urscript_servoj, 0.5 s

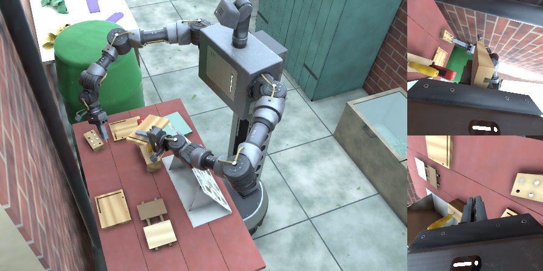R joints 84 33 -110 65 -45 32 114, 628 -231 142, 1 55 -83, 30 -80 -52, 6. L joints 85 37 -111 116 8 -16 -11, 542 -2 325, 41 -87 -26, 11 -24 96, 15. Torso joints 835. Base. Camera 962 1024 1576, -39 -53 -75, -83 56 4
servoj([1.4714, 0.5765, -1.9243, 1.1369, -0.7851, 0.5517, 1.9907]) # right
rq_move(241) # right
servoj([1.4835, 0.6490, -1.9444, 2.0313, 0.1449, -0.2721, -0.1920]) # left
rq_move(221) # left
set_torso([0.835])
set_base([0.000, 0.000, 0.0000])

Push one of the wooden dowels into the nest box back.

servoj([1.2858, 0.5523, -1.7096, 0.9696, -0.4822, 1.2324, 1.7627]) # right
rq_move(254) # right
servoj([1.4826, 0.6507, -1.9446, 2.0302, 0.1458, -0.2689, -0.1913]) # left
rq_move(255) # left
set_base([0.000, 0.000, -0.0001])
